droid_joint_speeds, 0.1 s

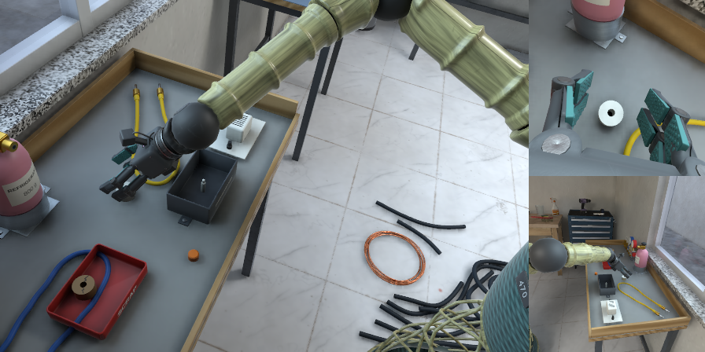R joints 112 31 53 90 65 42 72, 980 -135 62, 68 6 -73, 9 -100 0, 72. Torso joints 567. Camera 681 420 750, 0 -68 -73, -98 -15 14

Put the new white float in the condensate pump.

[-0.06, -0.01, -0.02, -0.02, -0.09, -0.03, 0.06, 0.56, 0.001]
